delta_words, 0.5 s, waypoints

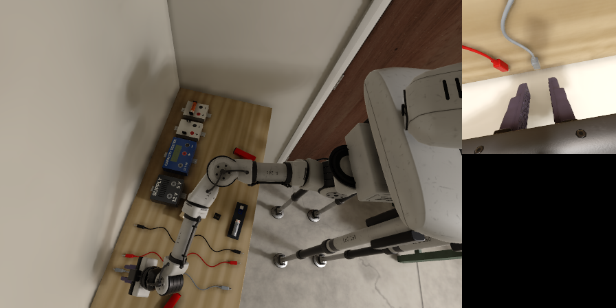R -281 973 17, -75 65 12, -15 1 -99, 26. Base. Camera 1036, 7 89 45, 100 -8 0

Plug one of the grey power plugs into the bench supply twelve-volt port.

R left 40 down 47 away 9 tipaway 0 B500500500
